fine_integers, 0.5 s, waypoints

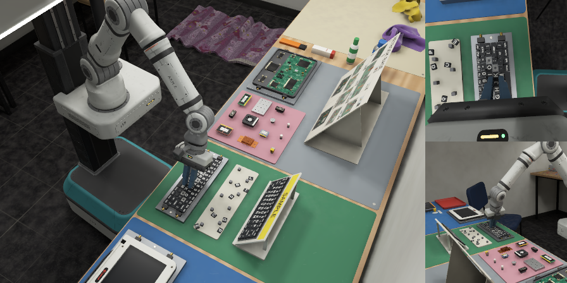R 588 -154 32, 4 -38 -93, -99 -12 0, 12. Camera 1119 -731 1085, -40 54 -74, 80 60 -1
58847,-15378,3248,21334,-18960,4177,1172

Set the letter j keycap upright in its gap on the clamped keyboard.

58875,-15470,3333,21340,-18959,4171,2672
